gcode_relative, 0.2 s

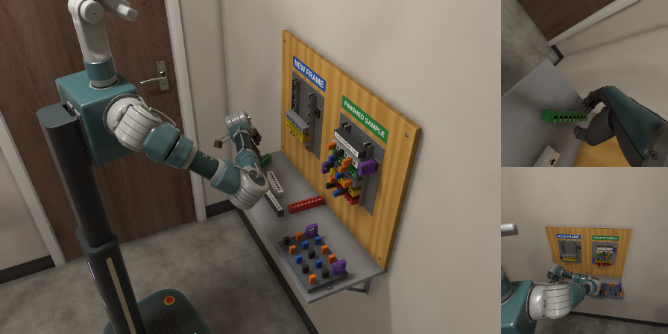R 539 -38 963, 39 -35 -85, 34 91 -23, 33, tips 15 23 124, 24 71 125, 6 71 125, -10 40 66, -21 39 60. Base. Camera -281 -1131 1974, 46 64 -62, 80 -60 -3

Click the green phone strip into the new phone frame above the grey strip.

G91 G1 X0.3 Y-2.2 Z0.6 A0.2 B2.8 C7.8 S33.1
